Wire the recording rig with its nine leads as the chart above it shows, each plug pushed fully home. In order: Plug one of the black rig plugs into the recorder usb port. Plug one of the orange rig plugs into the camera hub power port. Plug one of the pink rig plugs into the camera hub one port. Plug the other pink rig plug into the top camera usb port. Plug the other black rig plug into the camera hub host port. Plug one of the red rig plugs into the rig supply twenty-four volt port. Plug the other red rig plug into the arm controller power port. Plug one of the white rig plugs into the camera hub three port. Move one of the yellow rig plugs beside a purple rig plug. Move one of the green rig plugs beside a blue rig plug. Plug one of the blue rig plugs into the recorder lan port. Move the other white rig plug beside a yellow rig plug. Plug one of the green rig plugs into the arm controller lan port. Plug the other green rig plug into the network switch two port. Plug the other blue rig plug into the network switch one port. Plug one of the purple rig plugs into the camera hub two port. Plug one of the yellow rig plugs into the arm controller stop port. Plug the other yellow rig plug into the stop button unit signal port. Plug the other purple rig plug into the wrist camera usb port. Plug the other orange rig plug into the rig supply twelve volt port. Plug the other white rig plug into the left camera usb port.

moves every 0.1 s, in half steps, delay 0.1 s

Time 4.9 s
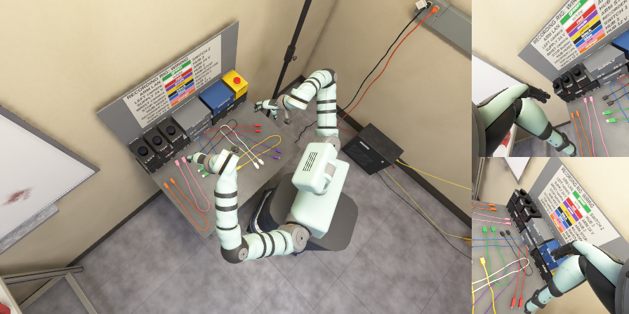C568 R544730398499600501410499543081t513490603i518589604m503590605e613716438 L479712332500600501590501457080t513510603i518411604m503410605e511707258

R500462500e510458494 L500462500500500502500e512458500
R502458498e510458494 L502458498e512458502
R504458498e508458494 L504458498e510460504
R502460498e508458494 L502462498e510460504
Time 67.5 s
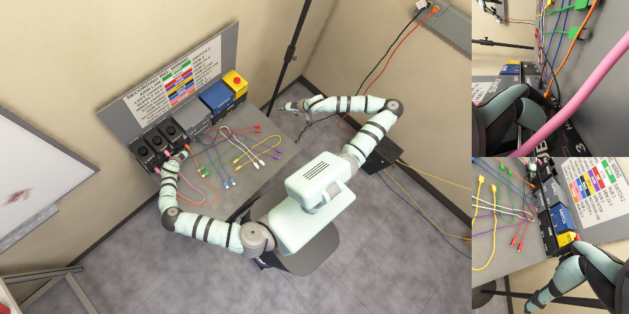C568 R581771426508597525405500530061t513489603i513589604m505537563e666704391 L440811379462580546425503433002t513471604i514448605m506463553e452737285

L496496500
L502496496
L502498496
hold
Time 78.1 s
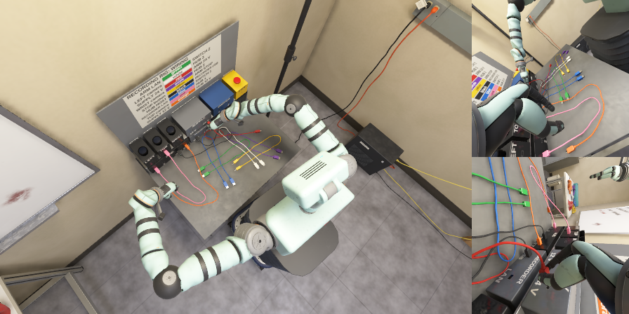C568 R481786411459581542428500430002t515529604i513550606m505538552e571706394 L445762315500600500439500421012t513478604i513443605m505463562e461702235

hold
hold
hold
hold
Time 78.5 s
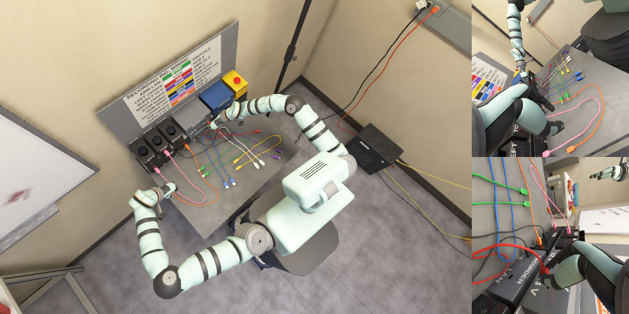C568 R481786411459581542428500430003t514528605i514549606m505538552e571706394 L445762315500600500439500421012t513478604i513443605m505463562e461702235

R500496502500502500500
R498496506
R496496510500502500500
R496496510
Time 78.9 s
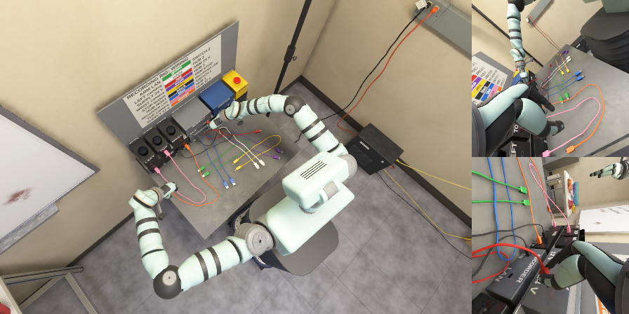C568 R480786412460581542428500431003t514528605i514549606m505538552e570706393 L445762315500600500439500421012t513478604i513443605m505463562e461702235

R496496508
R498496506
R500496504t500511496i501489496
Rt500513495i501487495
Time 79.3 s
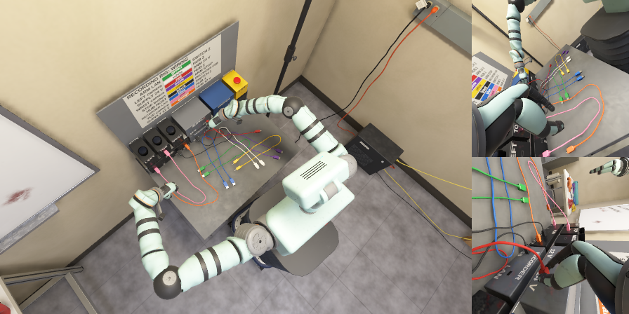C568 R479786413460581542427500431002t514529605i514549606m505538552e568707392 L445762315500600500439500421012t513478604i513443605m505463562e461701235

Rt500515495i502486495
Rt500516495i503484494
R502498504t501521492i504479491m500500501
R502496508t502531484i506468482
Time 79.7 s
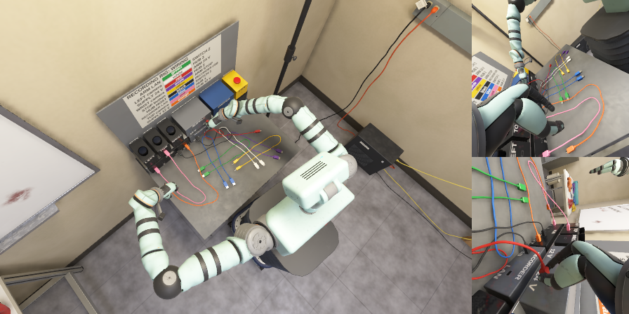C568 R479786414460581542427500431001t515530604i514549606m505538552e568707392 L445762315500600500439500421012t513478604i513443605m505463562e461701235

R500496512t504535480i508464477
R498498516t503535479i508464476e496516502
R498500518e498518504
R498500520t503534480i508463476e498516502
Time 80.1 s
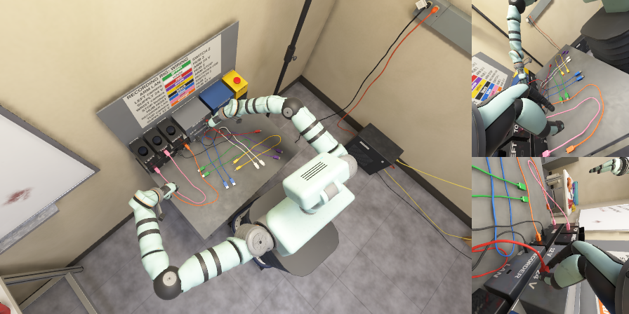C568 R479786415460582542428500431000t515531604i514549606m505538553e568708392 L445762314500600500439500421012t513478604i513443605m505463562e461701235

R496500520e498516502
hold
R498500510
R500498504
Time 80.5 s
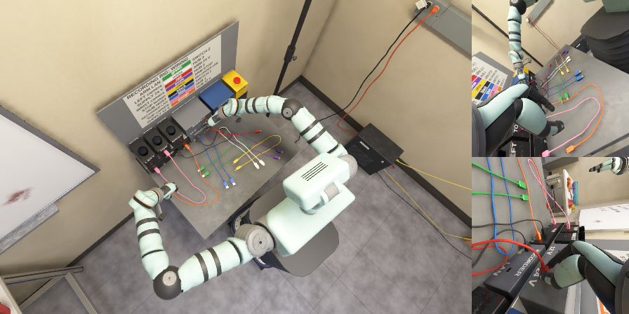C568 R478786416460582542428500431000t515531604i514550606m505538553e568710393 L445762315500600500439500421012t513478604i513443605m505463562e461701236

R504498498
hold
R504496500
hold
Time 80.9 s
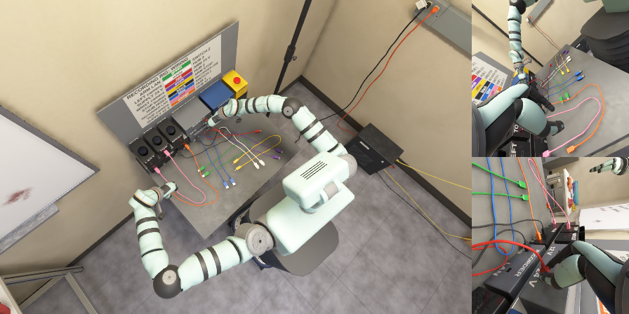C568 R478786415460581542428500431000t514531604i514549606m505538553e569709393 L445762315500600500439500421012t513478604i513443605m505463562e461701236

hold
Rt503527487i506470484
Rt501510497i502489497
Rt500499500i500501500
Rt500499500i500501500
Rt500498499i499501499
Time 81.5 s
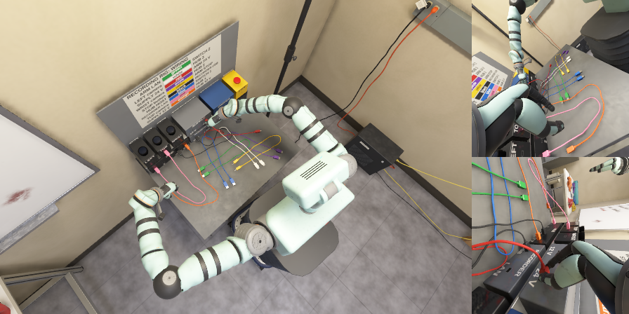C568 R478786415460581542427500431003t514529604i514551607m505538553e569709393 L445762315500600500439500421012t513478604i513443605m505463562e461701235

Ri500501499
Rt500495500i500504499m500500501
Rt499495500i499505499m500500502
Rt499496501i499503500m500499503
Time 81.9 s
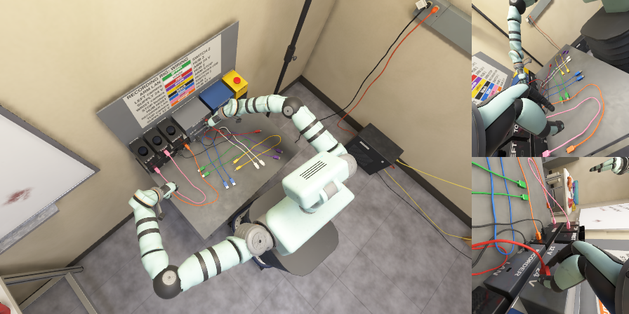C568 R478786415460581542427500431008t514526604i513554605m505538554e569709393 L445762315500600500439500421012t513478604i513443605m505463562e461701235

Ri499500500m500499507
R504496498i500499500
R508486494m500501503
R516476488500502500500m500500502
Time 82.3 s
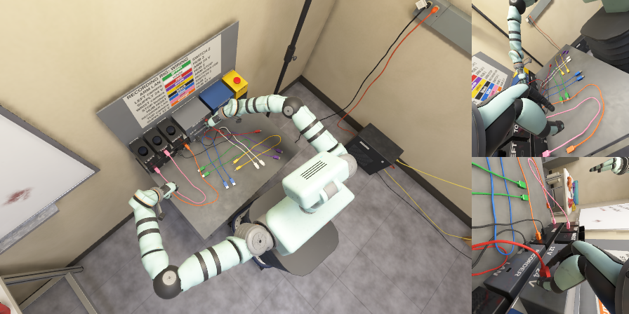C568 R479785415460581542427500431011t513523605i513556605m506537560e569708393 L445762315500600500439500421012t513478604i513443605m505463562e461701235

R526474482500508500500
R538478476500518500500
R552492469498534500500m500500501
R564506467498550500500
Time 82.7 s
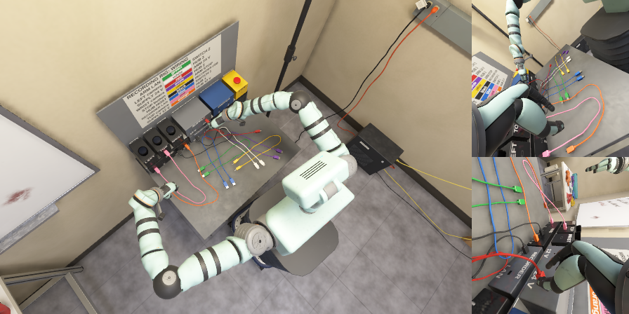C568 R484781411465581547420500439011t513523605i513556605m506537561e574701395 L445762315500600500439500421012t513478604i513443605m505463562e461701235

R572512467500558500500e548512533
R574516473500560498500
R572522487500562500500
R570528503502562500500
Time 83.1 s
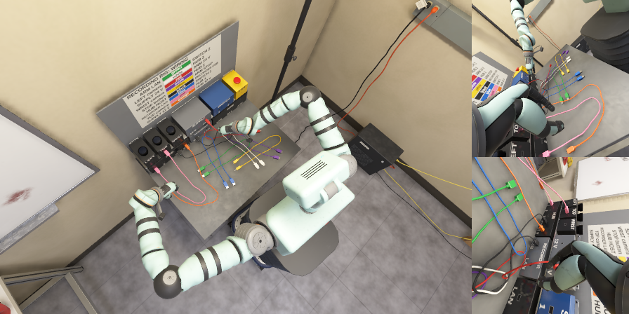C568 R500785405488582556402500479011t513523605i513556605m506537562e585703402 L445762315500600500439500421012t513478604i513443605m505463562e461701235

R570532517502564498500e488520500
R568536527500564498500e482518496
R568538533500564500500e482520496
R568538535502564500500
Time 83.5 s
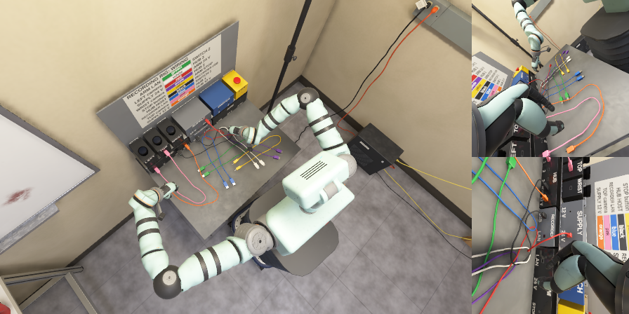C568 R516792409515582555404500526011t513523605i513556605m506537562e585707403 L445762315500600500439500421012t513478604i513443605m505463562e461701235

R568536535502564498500
R566536535500564498500
R564536529500564498500
R560532525502562500500
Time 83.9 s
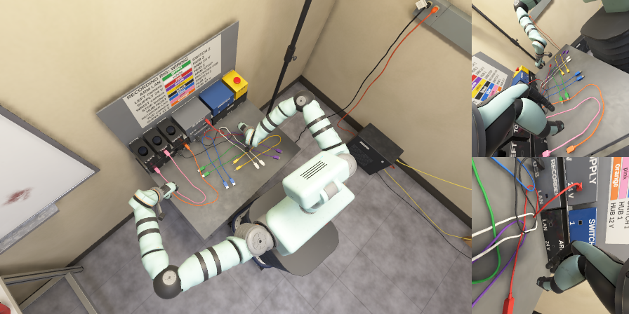C568 R531801416539582542427500568011t513523605i513556605m506537562e583712403 L445762315500600500439500421012t513478604i513443605m505463562e461701235

R556526519502562500500e478516490
R550522513500562500500
R542516512500552500500
R532512508502540498500
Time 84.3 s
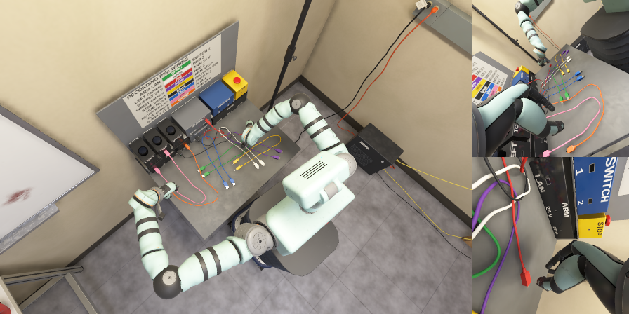C568 R543807419553582520464500593011t513523605i513556605m506537562e579716402 L445762315500600500439500421012t513478604i513443605m505463562e461701235

R518506504502522498500
R506500502500508500500
hold
hold
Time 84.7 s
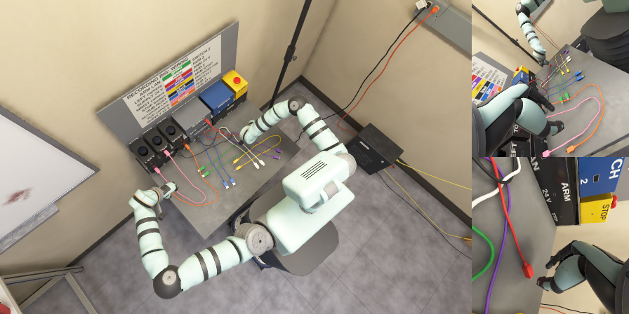C568 R546808419556582513478500598011t513523605i513556605m506537562e578717402 L445762315500600500439500421012t513478604i513443605m505463562e461701235

hold
hold
R502498502
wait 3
R502514498
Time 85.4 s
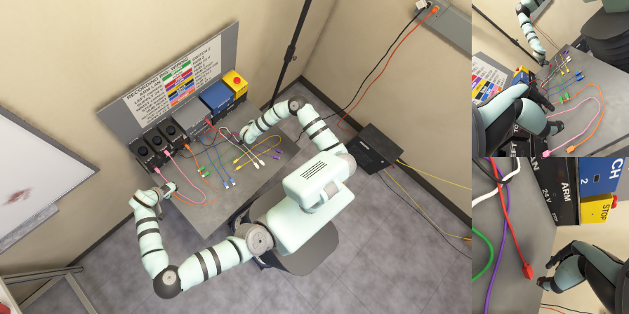C568 R546809420556582513478500598011t513523605i513556605m506537562e578717402 L445762315500600500439500421012t513478604i513443605m505463562e461701235

R502530498
R502534498
R504532500
R504526500
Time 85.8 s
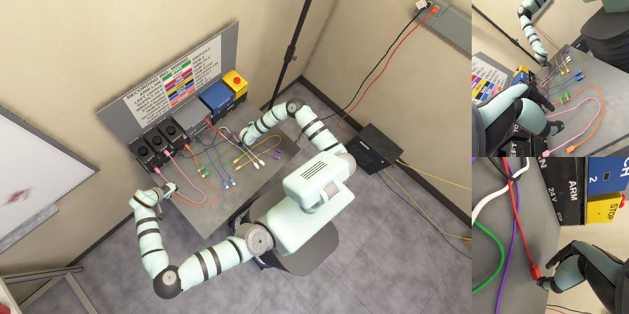C568 R546815419556582513478500598011t513523605i513556605m506537562e576724401 L445762315500600500439500421012t513478604i513443605m505463562e461701235

R502516500
R502506498
hold
hold
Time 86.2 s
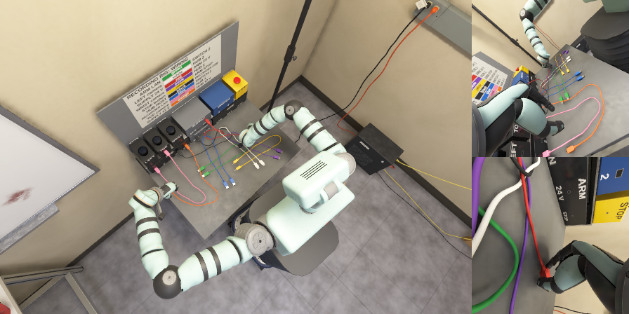C568 R546818419556582513478500598010t512523605i513556605m506537562e576726401 L445762315500600500439500421012t513478604i513443605m505463562e461701235

Ri500499500
Rt500503500i500497500
Rt500505500i500495500
Ri501495500
Rt501505500i501494500
Rt501505500i501493500
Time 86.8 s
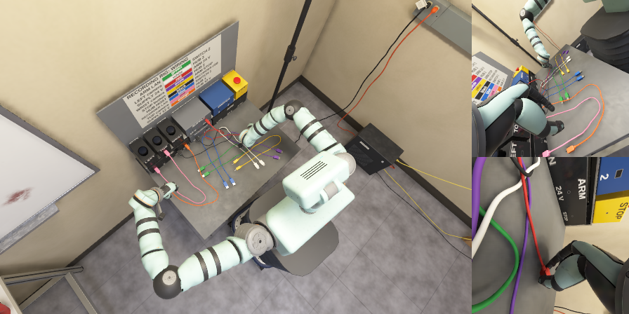C568 R546818419556582513478500597005t512528605i513553606m506537562e576726401 L445762315500600500439500421012t513478604i513443605m505463562e461701235

Rt500505500i501492500
Rt500503499i501493498
Rt501510496i502487495m500500498
Rt502516493i503481492m500500497
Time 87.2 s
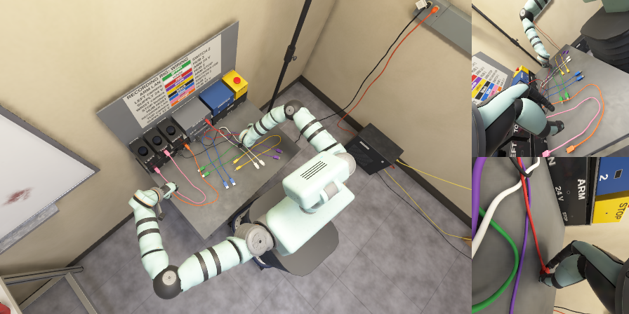C568 R546818419556582513478500597002t512529605i513551607m506537562e576726401 L445762315500600500439500421012t513478604i513443605m505463562e461701235

Rt502518493i503481492
R504498498t502519493i504480492m500500497
R504488500t502518493
R502476500500496500500m500500497
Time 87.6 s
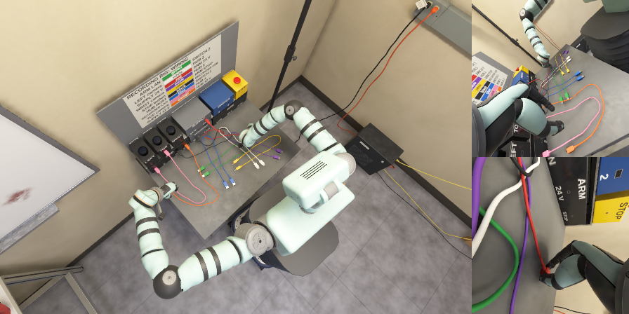C568 R546818419556582513478500597001t513530604i513550606m506537558e576725401 L445762315500600500439500421012t513478604i513443605m505463562e461701235

R498466502500486500500t501513496i502486495
R492462504500474500500t501508498i502490497m500500497
R486462508500458500500
R482466510500444500500t501510497m500500498
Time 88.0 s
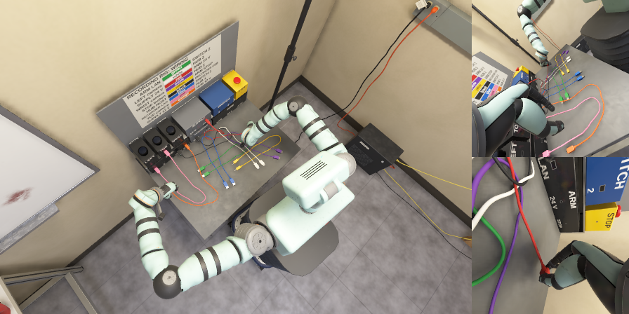C568 R544811421554582521463500593002t512529605i513550606m506537555e578720402 L445762315500600500439500421012t513478604i513443605m505463562e461701235

R480468512500438500500t502512496i502489496m500500498
R482470512500438500500t502514495i502487495m500501498
R480478514500438502500t502515494i502485494
R478484516500436502500t502517494i502483494e546484515
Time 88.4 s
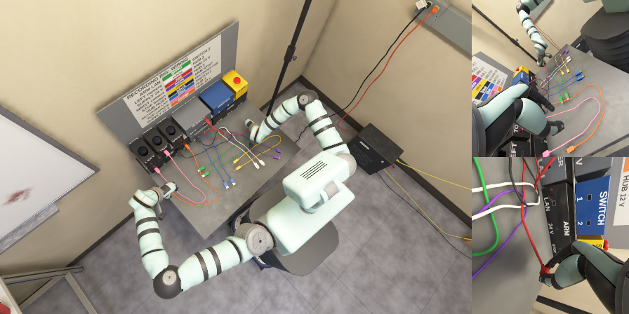C568 R539805424539582543425500567001t513530605i514550606m506538553e587715406 L445762315500600500439500421012t513478604i513443605m505463562e461701235

R476490518500436500500t502518493i502482492
R474494520500436500500i503481492
R474498522500436500500
R474500522498436502500t503518493
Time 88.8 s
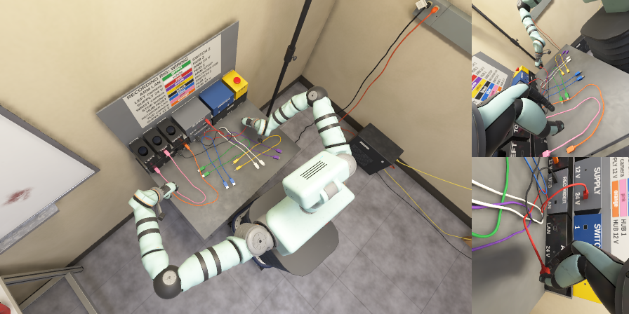C568 R532803428514581557403500524001t512530604i514550606m506538553e597712409 L445762315500600500439500421012t513478604i513443605m505463562e461701235

R476502522498438502500
R478506522500436502500
R480508520500436502500
R482510518498436500500
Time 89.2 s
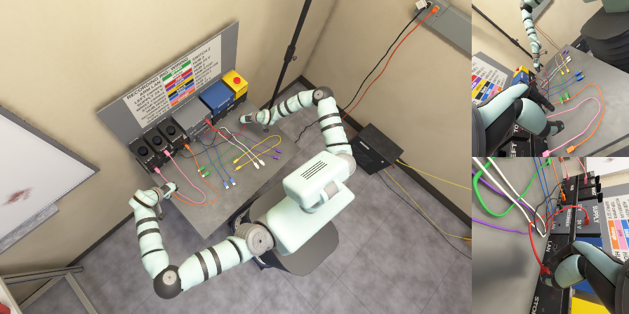C568 R525804433486581557403500476001t512531604i517550606m506538553e604715412 L445762315500600500439500421012t513478604i513443605m505463562e461701235

R484512518498440500500t506518493i500481492
R486514520500446500500
R488516520500460502500
R488516516498474502500
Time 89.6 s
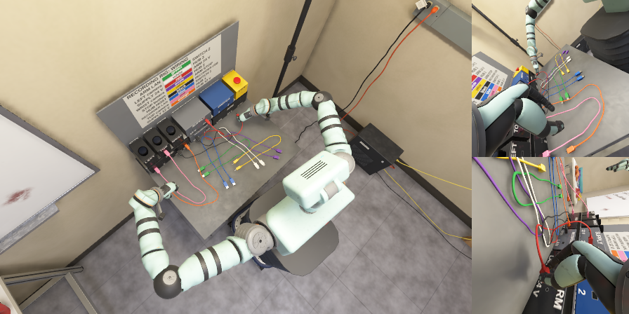C568 R520808437465581546422501438001t515530604i513550606m506538552e608726413 L445762315500600500439500421012t513478604i513443605m505463562e461701235

R490514512500488502500
R494510508t500519493i503482493
R498504502t500516494i503484494
Rt499510497i502489497
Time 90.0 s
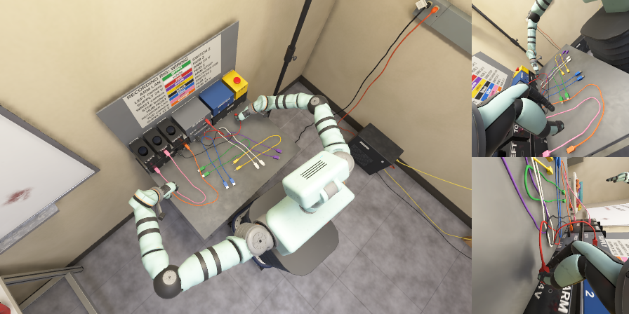C568 R518811439460581543427500432001t516530604i513550606m506538552e606733413 L445762315500600500439500421012t513478604i513443605m505463562e461701235

Rt499508497i502490497
R502496500
R500496502500498500500t499509497
R494496506500494500500
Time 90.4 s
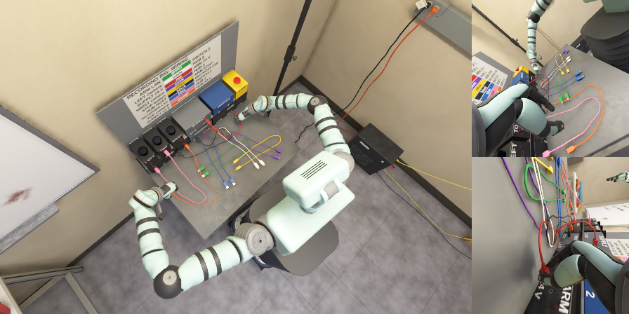C568 R518811439460581543427500432002t515530604i514550606m506538552e606734413 L445762315500600500439500421012t513478604i513443605m505463562e461701235

R488496512500490500500
R484496514500490500500
R486494512500490500500
R492494506
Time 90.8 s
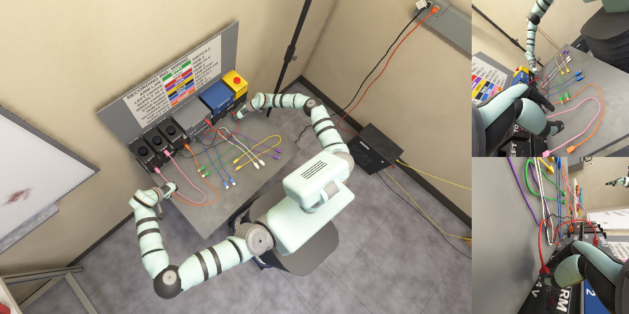C568 R514811442458581540432500427002t514530604i514550606m506538552e602736412 L445762315500600500439500421012t513478604i513443605m505463562e461701235

hold
hold
R504496498
hold
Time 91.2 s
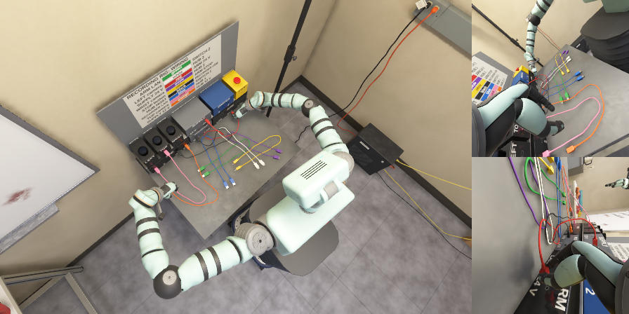C568 R514811442457581539433500426002t514530604i514550606m506538552e600737411 L445762315500600500439500421012t513478604i513443605m505463562e461701235

R500496500500502502500
R498496502500508502500
R496496504500510500500
R494496508
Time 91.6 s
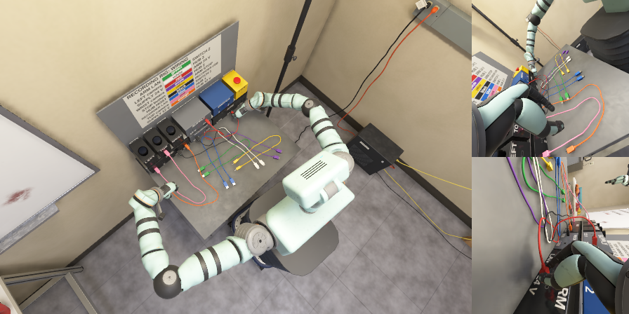C568 R513811443458581541430500429002t514530604i514550606m506538552e600737411 L445762315500600500439500421012t513478604i513443605m505463562e461701235

R496496510500502500500
R498498508
R500498506t499510497i501489496
Rt499512496i502487495
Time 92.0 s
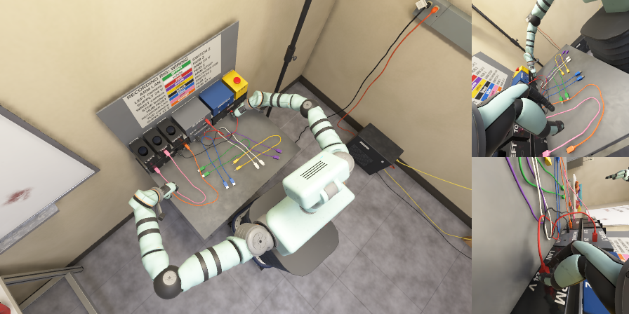C568 R512811445459581541429500429002t515530604i514550606m506538552e598738410 L445762315500600500439500421012t513478604i513443605m505463562e461701235

Rt499513496i502485495
Rt499515495i502484494
Rt499517494i502482493
R500496504t501527487i505472485m500499501
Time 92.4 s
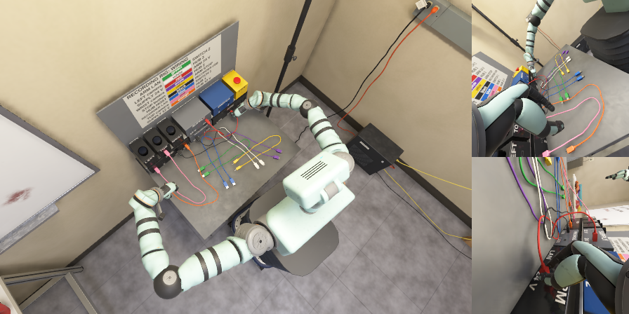C568 R512811445459581541429500429001t514530604i513550606m506538552e598738410 L445762315500600500439500421012t513478604i513443605m505463562e461701235

R498498510t503535480i508464477
R498498514t503535479
R498498516i508464476
R496500516m500501499
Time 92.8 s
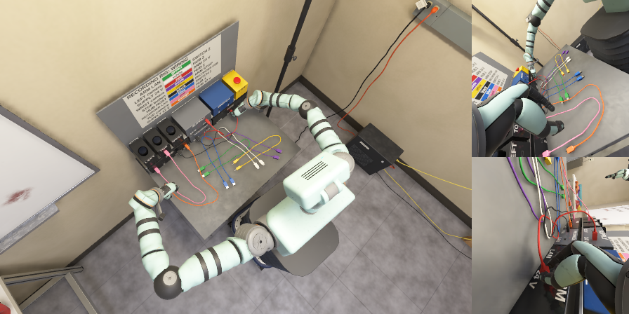C568 R512811446459582540430500429000t514532604i514550606m506537553e597739410 L445762315500600500439500421012t513478604i513443605m505463562e461701235

R496500518t503534480
R496500516
R496498510
R500498506
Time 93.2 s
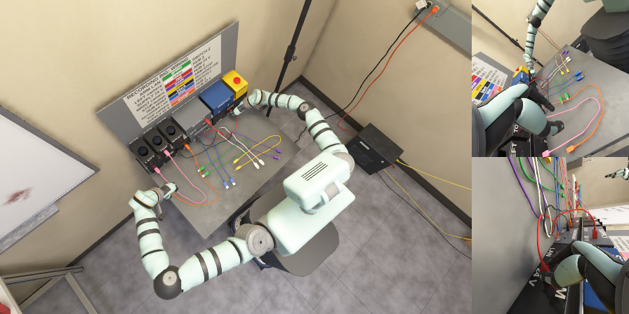C568 R511811447459582540430499429000t515532604i514550606m506538552e595740409 L445762314500600500439500421012t513478604i513443605m505463562e461701235

R504498500
R504498498
hold
hold
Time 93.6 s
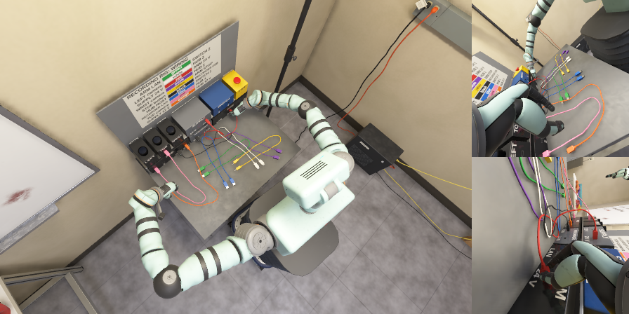C568 R511811446459581541429500429000t514532604i513550606m506538552e597739410 L445762315500600500439500421012t513478604i513443605m505463562e461701235

Rt504533481i507465478
R502496500t502517493i503481492
Rt500499500i499500500
Ri499501500
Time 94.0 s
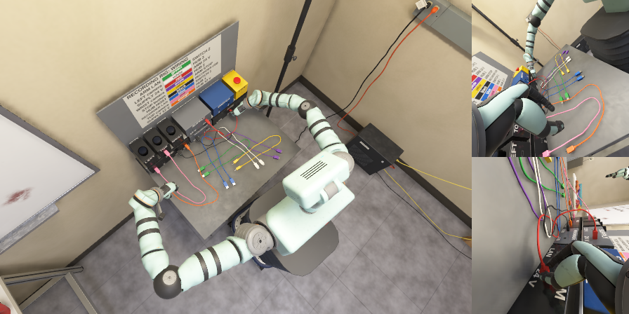C568 R511811446459581541429500429001t514531604i515550606m506538552e597739410 L445762315500600500439500421012t513478604i513443605m505463562e461701235

Rt499499500i498501500
Rt500499500i500501500
Rt500497499i500502499
Rt499494500i499504499m500500502
Ri499504499m500498504
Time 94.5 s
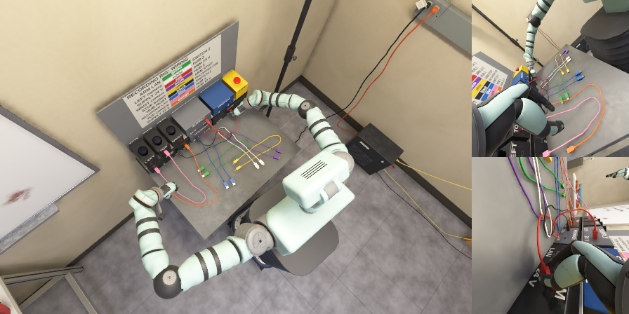C568 R511811446459581541429500429006t514528604i513554606m506538552e597739410 L445762315500600500439500421012t513478604i513443605m505463562e461701235

Ri500501500m500499507
Rm500500503
R506492496m500498504
R510482492m499499503
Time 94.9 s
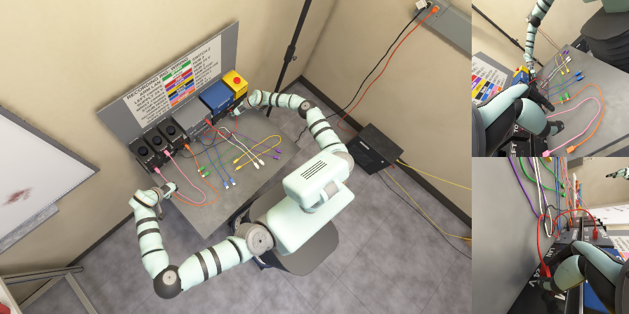C568 R511811446459581541429500429010t513523604i513556606m506537558e597739410 L445762315500600500439500421012t513478604i513443605m505463562e461701235

R516470484
R522462478
R528450474m500501501
R536442466m500501501
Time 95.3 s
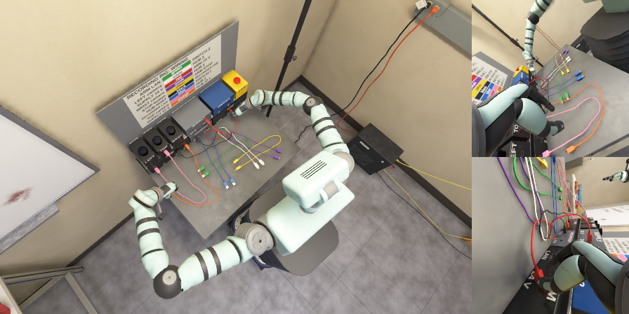C568 R514805443459581542429500429010t513523604i513556606m505536561e602732412 L445762315500600500439500421012t513478604i513443605m505463562e461701235

R540434460m500501501
R541428456m500500501
R543426456m500500501
R544428458
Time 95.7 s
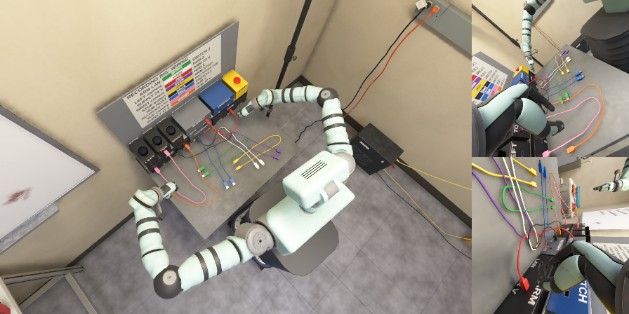C568 R523790434459581542429500430010t513523604i513556606m505536562e616713412 L445762315500600500439500421012t513478604i513443605m505463562e461701235

R538436462
R530448470
R520468482
R508486492
